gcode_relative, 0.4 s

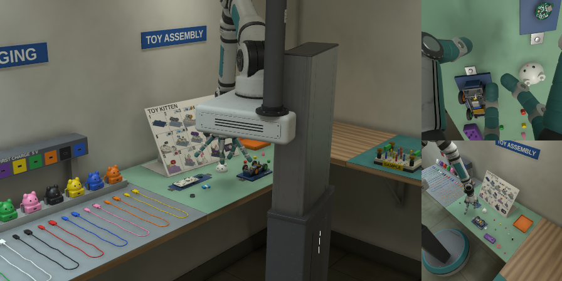R 336 -327 100, 0 0 -100, 24 -97 0, 44, tips 0 -49 147, 110 -36 132, 12 16 147, -12 17 147, -107 -34 135. Base. Camera -566 1475 811, 45 -84 -30, -88 -47 0

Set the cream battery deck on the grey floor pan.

G91 G1 X29.0 Y32.8 Z0.2 A-0.1 B0.2 C-33.2 S43.8
